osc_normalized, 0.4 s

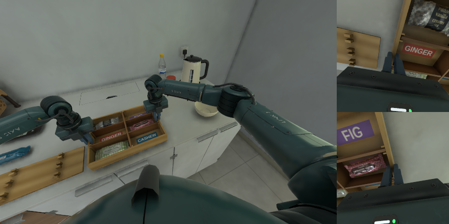R 534 -9 984, 1 1 -100, 30 -95 0, 8. L 434 307 984, 2 0 -100, 30 -95 0, 8. Base. Head -8 44. Camera 112 -11 1432, 71 -10 -70, -14 -99 0

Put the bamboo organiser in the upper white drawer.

[-0.233, -0.093, 0.162, -0.004, 0.003, -0.119, 0.99, -0.080, -0.051, 0.162, 0.000, 0.002, -0.122, 0.99, 0.000, 0.000, 0.000, 0.000, 0.000]
